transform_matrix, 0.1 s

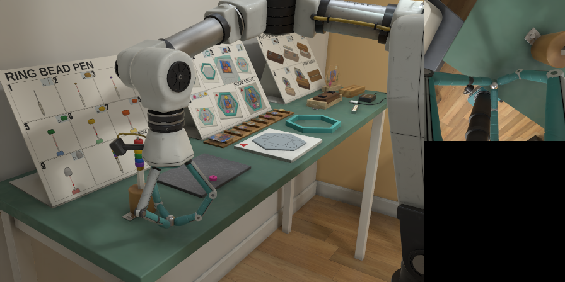R 364 255 5, 0 0 -100, 30 -95 0, 12, tips 0 -13 166, 11 6 167, -10 6 167. Camera -145 643 410, 68 -65 -34, -70 -72 0
matrix: 0.953 0.304 -0.001 0.364 0.304 -0.953 0.000 0.255 -0.001 -0.001 -1.000 0.005; gripper: 0.012; thumb: 0.000 -0.013 0.166; index: 0.011 0.006 0.167; middle: -0.010 0.006 0.167

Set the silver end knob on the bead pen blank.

matrix: 0.866 0.500 -0.003 0.374 0.500 -0.866 0.001 0.253 -0.002 -0.002 -1.000 0.029; gripper: 0.000; thumb: 0.000 -0.011 0.165; index: 0.008 0.005 0.165; middle: -0.007 0.004 0.165
